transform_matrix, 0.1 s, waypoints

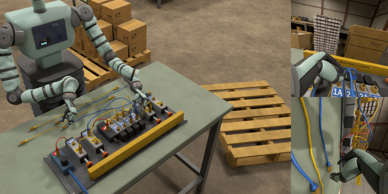R 412 -153 36, 5 -70 -71, 100 8 -1, 19, tips 13 17 105, 12 62 106, 5 36 62. L 644 135 111, 35 -75 -56, -91 -42 0, 5, tips 13 -26 104, 14 -51 105, 6 -36 62. Base. Camera 1435 -538 1036, -57 53 -63, 67 75 2
right matrix: -0.063 0.997 0.051 0.412 0.706 0.081 -0.704 -0.153 -0.706 -0.008 -0.708 0.036; gripper: 0.019; thumb: 0.013 0.017 0.105; index: 0.012 0.062 0.106; middle: 0.005 0.036 0.062
left matrix: 0.233 -0.908 0.347 0.644 -0.508 -0.418 -0.753 0.135 0.829 -0.001 -0.559 0.111; gripper: 0.005; thumb: 0.013 -0.026 0.104; index: 0.014 -0.051 0.105; middle: 0.006 -0.036 0.062
base: 0.000 0.000 0.000

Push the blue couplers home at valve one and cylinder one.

right matrix: -0.063 0.997 0.052 0.412 0.705 0.081 -0.704 -0.152 -0.706 -0.008 -0.708 0.036; thumb: 0.013 0.016 0.105; index: 0.012 0.061 0.106
left matrix: 0.218 -0.908 0.358 0.644 -0.474 -0.419 -0.775 0.135 0.853 -0.001 -0.522 0.110; gripper: 0.001; thumb: 0.012 -0.028 0.104; index: 0.013 -0.047 0.105
base: 0.000 -0.001 0.000
